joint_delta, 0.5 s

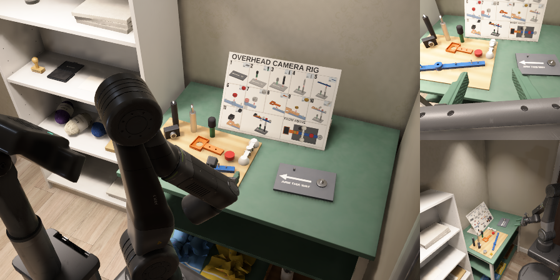R joints 32 9 133 106 45 34, 388 -4 215, 86 27 -44, 35 -93 11, 70. Torso joints 415. Camera -343 -483 1143, 60 43 -67, 56 -83 -3

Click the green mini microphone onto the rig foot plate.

R159511403418278771500
